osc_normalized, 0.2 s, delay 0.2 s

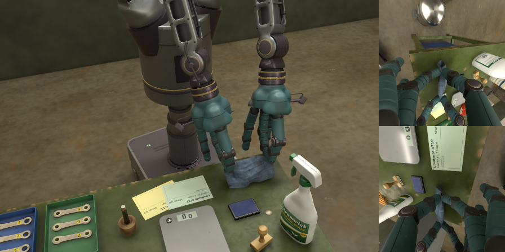R 766 -168 70, 42 8 -91, -90 18 -40, 0, tips 0 -16 232, 37 123 232, 0 11 235, -37 123 233. L 800 -24 74, 37 -21 -90, 90 -17 41, 0, tips 0 13 233, 37 -123 233, 0 -14 235, -37 -123 233. Camera 1539 -636 966, -71 31 -63, 44 89 -5

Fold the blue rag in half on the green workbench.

[-0.053, 0.013, -0.046, -0.019, -0.086, -0.008, 1.00, 0.000, 0.000, 0.000, 0.000, 0.000, 0.000, 0.000, 0.000, 0.000, 0.000, 0.000, 0.000, -0.059, 0.016, -0.046, -0.009, -0.080, -0.009, 1.00, 0.000, 0.000, 0.000, 0.000, -0.007, -0.001, 0.000, 0.000, 0.000, 0.000, 0.000, 0.000]
